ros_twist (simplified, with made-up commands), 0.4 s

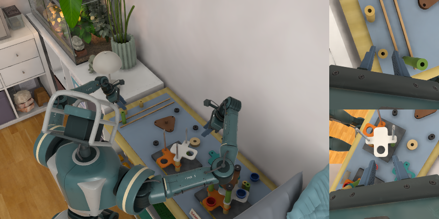R 517 -254 276, -14 49 -86, 96 28 0, 39. L 639 330 76, 29 -40 -87, -81 -59 0, 39. Base. Camera -539 -740 1480, 61 41 -68, 53 -85 -3

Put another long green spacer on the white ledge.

right_twist: {linear: {x: 0.075, y: -0.203, z: -0.023}, angular: {x: 0.00, y: 0.00, z: 0.00}}
right_gripper: {position: 0.039}
left_twist: {linear: {x: 0.000, y: 0.000, z: 0.000}, angular: {x: 0.00, y: 0.00, z: 0.00}}
left_gripper: {position: 0.039}
cmd_vel: {linear: {x: 0.000, y: 0.000}, angular: {z: 0.000}}
